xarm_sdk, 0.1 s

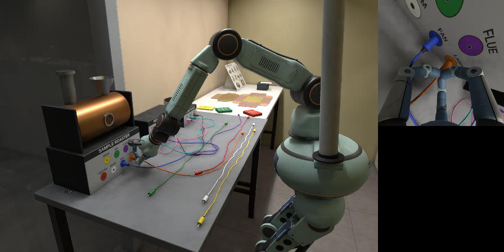R 615 259 41, 67 -5 -74, 29 -90 33, 1, tips 0 -9 133, 6 3 130, -7 6 133. Base. Camera 4 1033 534, 40 -85 -34, -91 -42 -1
arm.set_servo_cartesian([614.6, 259.1, 40.5, 156.3, -35.8, 32.5])
arm.set_gripper_position(5)
arm.move_thumb(0.0, -8.7, 132.7)
arm.move_index(6.0, 3.4, 129.9)
arm.move_middle(-7.4, 6.3, 133.4)
base.move(0.0, 0.0, 0.0)

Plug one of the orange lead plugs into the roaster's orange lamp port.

arm.set_servo_cartesian([627.1, 258.2, 40.6, 156.3, -35.8, 32.5])
arm.set_gripper_position(0)
arm.move_thumb(0.0, -1.7, 128.7)
arm.move_index(2.0, 1.4, 126.9)
arm.move_middle(1.6, -0.7, 126.4)
